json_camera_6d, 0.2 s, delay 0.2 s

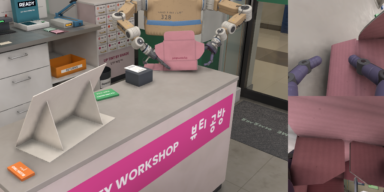R 148 -205 2256, 80 54 27, -6 -38 92, 126, tips 0 -66 148, 0 85 141. L 369 -224 2207, -58 75 -31, -69 -66 -31, 44, tips 0 29 145, 0 -32 147. Base. Camera 775, 0 -91 -41
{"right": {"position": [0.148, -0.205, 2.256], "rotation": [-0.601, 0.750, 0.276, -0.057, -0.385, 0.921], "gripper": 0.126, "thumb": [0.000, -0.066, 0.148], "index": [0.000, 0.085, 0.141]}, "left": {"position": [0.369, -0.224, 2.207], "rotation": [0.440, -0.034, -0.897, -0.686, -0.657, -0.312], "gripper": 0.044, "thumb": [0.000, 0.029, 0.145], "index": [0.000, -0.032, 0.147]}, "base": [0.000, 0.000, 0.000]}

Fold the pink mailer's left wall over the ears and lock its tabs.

{"right": {"position": [0.155, -0.205, 2.254], "rotation": [-0.602, 0.749, 0.276, -0.049, -0.380, 0.924], "gripper": 0.120, "thumb": [0.000, -0.059, 0.150], "index": [0.000, 0.054, 0.152]}, "left": {"position": [0.371, -0.211, 2.213], "rotation": [0.357, -0.033, -0.933, -0.714, -0.654, -0.251], "gripper": 0.064, "thumb": [0.000, 0.049, 0.147], "index": [0.000, -0.032, 0.147]}, "base": [0.000, 0.000, 0.000]}
